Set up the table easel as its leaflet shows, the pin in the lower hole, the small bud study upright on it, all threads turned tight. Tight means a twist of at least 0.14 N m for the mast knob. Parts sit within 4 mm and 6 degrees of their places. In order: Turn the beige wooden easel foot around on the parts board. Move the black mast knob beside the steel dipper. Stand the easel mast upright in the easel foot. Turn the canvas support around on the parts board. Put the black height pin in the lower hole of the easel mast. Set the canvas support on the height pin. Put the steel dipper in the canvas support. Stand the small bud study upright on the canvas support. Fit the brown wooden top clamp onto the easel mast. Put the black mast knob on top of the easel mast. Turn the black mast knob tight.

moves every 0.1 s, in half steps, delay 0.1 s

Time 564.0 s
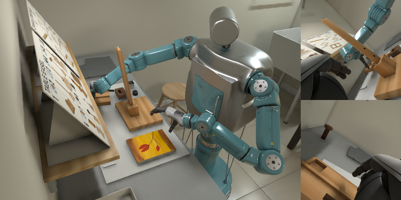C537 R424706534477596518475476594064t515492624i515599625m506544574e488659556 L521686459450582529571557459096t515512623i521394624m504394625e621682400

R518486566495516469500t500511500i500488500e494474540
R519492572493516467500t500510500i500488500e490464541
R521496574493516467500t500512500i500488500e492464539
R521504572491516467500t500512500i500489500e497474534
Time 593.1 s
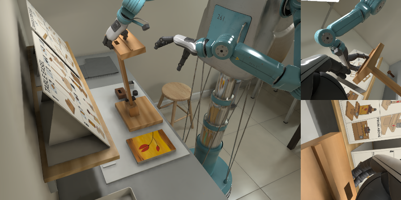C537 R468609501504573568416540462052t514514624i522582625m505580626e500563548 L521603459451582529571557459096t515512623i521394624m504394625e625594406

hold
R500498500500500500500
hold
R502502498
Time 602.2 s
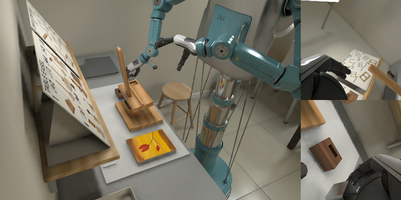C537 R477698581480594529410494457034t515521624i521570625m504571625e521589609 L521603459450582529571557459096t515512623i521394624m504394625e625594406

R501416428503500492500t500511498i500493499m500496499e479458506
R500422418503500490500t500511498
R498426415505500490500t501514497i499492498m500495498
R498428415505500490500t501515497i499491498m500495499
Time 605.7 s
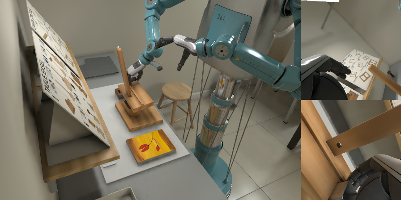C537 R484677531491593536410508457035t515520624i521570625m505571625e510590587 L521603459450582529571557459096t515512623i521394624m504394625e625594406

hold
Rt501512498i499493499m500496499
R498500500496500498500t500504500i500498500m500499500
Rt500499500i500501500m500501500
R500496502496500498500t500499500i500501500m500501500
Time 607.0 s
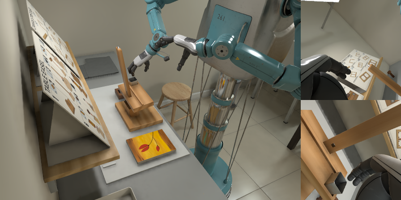C537 R492664536491593536410508456066t515506625i521587626m504587626e509584595 L521603459450582529571557459096t515512623i521394624m504394625e625594406

hold
hold
hold
hold
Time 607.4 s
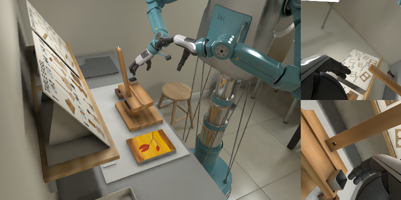C537 R494664536491593537410509457070t515504625i521589626m504589626e509584595 L521603459450582529571557459096t515512623i521394624m504394625e625594406

Lm500501500
R500500500 Li498500500m500515500
Li496500500m500547485
Li495500500m501556465
Lm502543453
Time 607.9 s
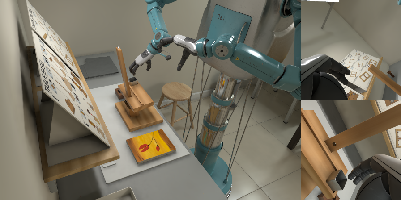C537 R494664536491593537410509457070t515504625i521589626m504589626e509584595 L521603459450582529571557459087t515512623i519395624m504426620e625594406

Li498500500m502519463
hold
Lm501502493
hold
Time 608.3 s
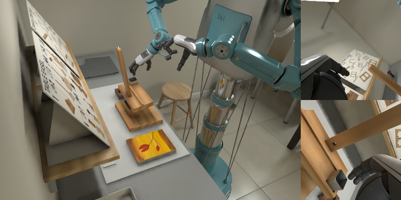C537 R494664536491593537410509457070t515504625i521589626m504589626e509584595 L521603459450582529571557459072t515512623i516395624m506456576e625594406

R507498489498502500500 L499510494502496496500t500495501i499506501m500500499
R519498466496506498500 L497530486507492491500t500489501i499511501
R536496439492510495500 L496554476512486483500t500488501i500511501
R546494420491514493500 L493572467516482477500t500488500i500506500
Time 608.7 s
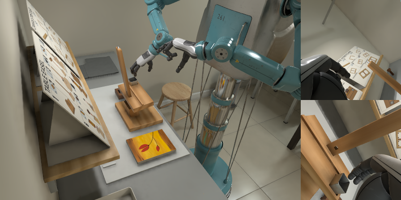C537 R496664532493593535409509459070t515504625i521589626m504589626e509586593 L521607457453583529575555464060t515505624i515403625m506456574e626595406

R550492410489516491500e497532423 L492580461516480475500t500495500i500506500
R553492406489516491500e502530418 L492582461519478474500t500496500
R553492406489516491500e508530416 L492582461519478474500t500487500i500516500m500500498
R555494407489516491500 L492582461517478473500t500499500i500501500m500500501
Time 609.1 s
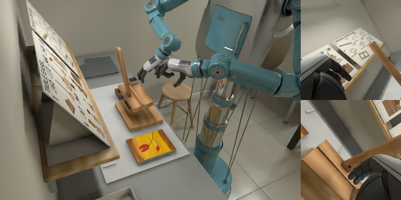C537 R508662512503596528406512469070t515504625i521589626m504589626e509593578 L520624450464587535588544483048t515497624i515411625m506456574e627599409

R555494407489516491500 L494584461517478471500m500500501
R553494406489516491500 L494582461519478474500m500500501
R539500405487516489500e525518420 L492582459517478473500
R515508403485520489500 L492582461517478473500
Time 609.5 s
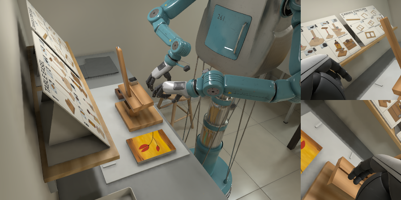C537 R520661492513597519404517479070t515504625i521589626m504589626e514600560 L519642442475587542596526502047t515495624i515411625m506456575e625602412

R478518412483524486500 L492582461517478473500
R442530432483524486500 L492584459517478473500
R416538452483522488500 L490584459517478473500
R403540463483520490500t500501500 L490582461517478473500
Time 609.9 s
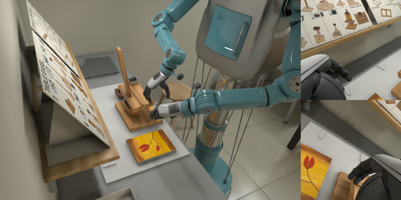C537 R514666474525597505403525493070t515504625i521589626m504589626e519601547 L518660433485585550598505520047t515496624i515411625m506456574e620605416

R410536474487518491500 L493574465514480477500
R427528481489514493500e500486476 L495560471512484481500
R453518490492508497500 L498540480507490487500
R478508498
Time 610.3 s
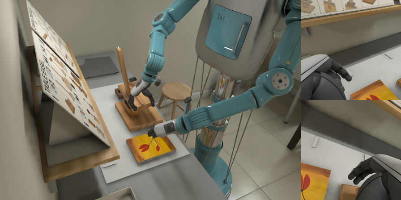C537 R498672468531595494405532503070t515504625i521589626m504589626e520600541 L516674427492581558594487531047t515496624i515411625m506456574e609605423

R494502499
hold
hold
hold
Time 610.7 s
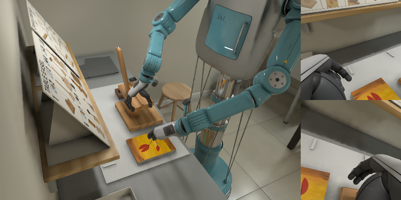C537 R496673468531595493405531503070t515504625i521589626m504589626e520599540 L516675427492581558594486532047t515496624i515411625m506456574e606605424

L500502500
R500508500e508518501 L500508500e504512502
R500520500e516540501 L500520500e503530508
R502536500e520558502 L500536500e503548510
R500546500e520566500 L500546500e501554512
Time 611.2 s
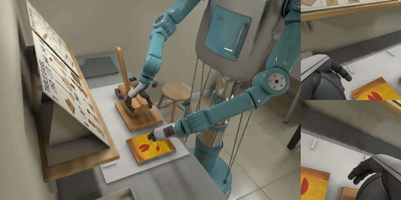C537 R496675468531595493405531503070t515504625i521589626m504589626e522603540 L517677427492581558594486532047t515496624i515411625m506456574e607608425

R500556500e524568496 L500556502e497556516
R500554500e520562496 L500554500500498500500e495552514
R500546500e514556497 L500546500e497548508
R500542500e510552499 L500540500e500546504
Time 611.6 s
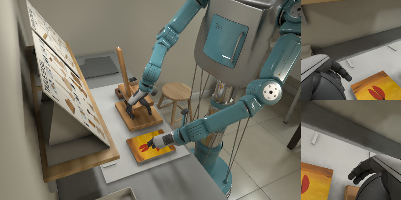C537 R496686468531595493405531503070t515504625i521589626m504589626e526617540 L516688427492581558593486533047t515496624i515411625m506456574e606619428

R500540498e510552499 L500540500e500546504
R500540500e510552499 L500540500e502548504
R500540500e510552499 L500540500e500548504
R500540500e510552499 L500540500e500546504
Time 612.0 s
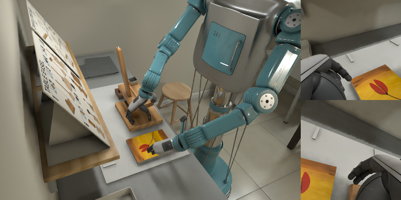C537 R496695468531595493405531503070t515504625i521589626m504589626e529627540 L517697427492581558593486533047t515496624i515411625m506456574e606629429

R500540500e512552497 L500538500e500546504
R500536500e514552497 L500536500e502546504
R500530500e514552497 L500530500e506548503
R500518500e514544497 L498518500e508540501
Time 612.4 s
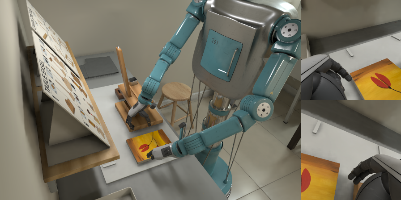C537 R496703468531595493405531503070t515504625i521589626m504589626e531638539 L517705427492581558593486533047t515496624i515411625m506456574e606639430

Re512524497 Le504520500
L500500500
hold
hold
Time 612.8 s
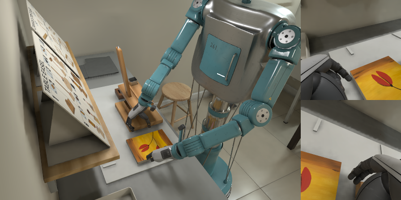C537 R496705468531595493405531503070t515504625i521589626m504589626e534644539 L516707426491581558593486533047t515496624i515411625m506456574e607644430

hold
R500500500e490496503
Re473486510 L500500500
Re461478512
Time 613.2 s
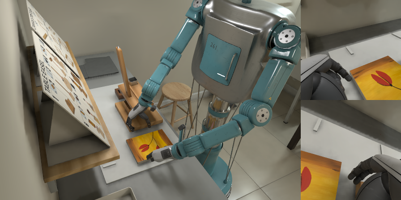C537 R496705468531595493405531503070t515504625i521589626m504589626e533644539 L516707427492581558593486533047t515496624i515411625m506456574e607644430

Re459474510
R500500500e459472508
Re459468504
Re462466502
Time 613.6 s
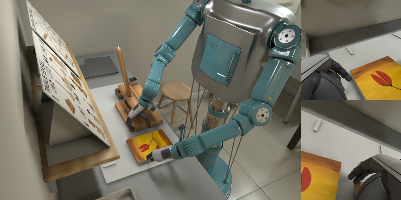C537 R496705468530595493405531503070t515504625i521589626m504589626e525639541 L516707427491581558593486533047t515496624i515411625m506456574e607644430

Re464464499
Re466464497
Re469462493
Re473460489
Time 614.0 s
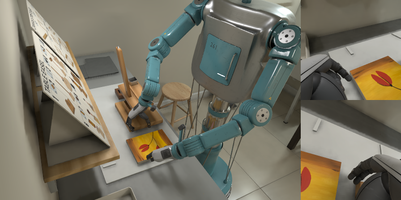C537 R496705468530595493405531503070t515504625i521589626m504589626e517631541 L516707427491581558593486533047t515496624i515411625m506456574e607644430

hold
Re492486495
hold
hold
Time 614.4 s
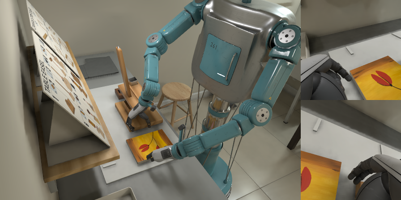C537 R496705468531595493405531503070t515504625i521589626m504589626e513626539 L516707427492581558593486533047t515496624i515411625m506456574e607644430

hold
R500514500 L500514500
R500528498 L500526502
R500534496 L498534502
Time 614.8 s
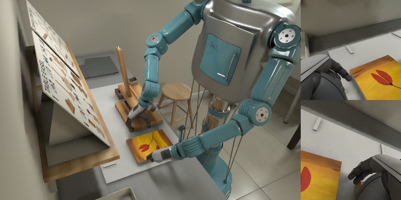C537 R496707468531595493405531503070t515504625i521589626m504589626e513626539 L516709427492581558593486533047t515496624i515411625m506456574e607644430

R500534496 L496534502502502500500
R500534498500502502500 L496534502
R500530498 L498528504
R503518492 L497518508
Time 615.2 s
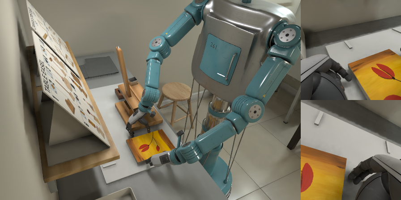C537 R496714467530595493405531503070t515504625i521589626m504589626e517629536 L516716427492580559594486532047t515496624i515411625m506456574e600642432

R505504484 L495506512
R507500485 L493500515
R505500486 L495500516
R503500492
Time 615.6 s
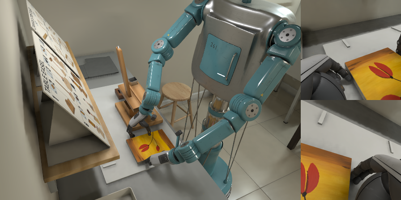C537 R497716465530595493405530504070t515504625i521589626m504589626e520630532 L515718429492581559594486532047t515496624i515411625m506456574e598641434

hold
hold
R506472497500498496500 L501474506502502498500i502500501
R510444499501498494500 L505444509503502494500
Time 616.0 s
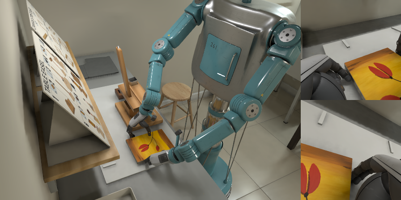C537 R497715465530595493405530504071t515504625i520591625m504589626e521629531 L515717430492581559593486533047t515496624i514411625m506456574e598642434

R516416501503498492500i502497500e455466530 L515416511505502492500
R528402507503498488500e453460530 L525402516505500490500i503500500
R541398512503498488500i502496500 L538400522505502490500i503501500
R554406519503498490500i502496500 L552406529507502491500
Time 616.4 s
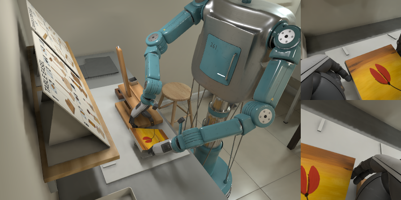C537 R501698466535593495407536505071t515504625i520591625m504589626e513624537 L518699431496580560592480533048t515496624i514410625m506456574e610645429

R568418524503498490500i502495500 L567420536507502493500i503501500
R580430529 L576432543507502495500
R589446532501498494500i503495501e488494523 L586448548505502494500
R589454534i503495501e492496517 L584456548i504501501
